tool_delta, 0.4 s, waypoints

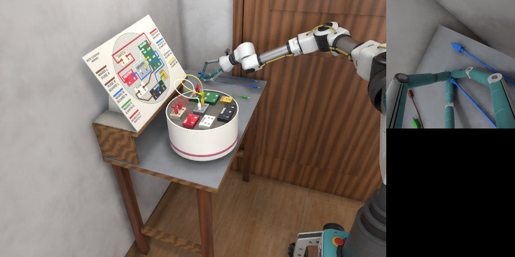R 1 797 1475, -74 59 33, 54 81 -24, 6, tips 0 -7 197, 9 2 198, -11 4 199. Base. Camera 1553, -4 61 79, 100 7 0

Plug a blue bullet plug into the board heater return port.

R500470469500500500494t500504499i488496495m513495495 B500500500
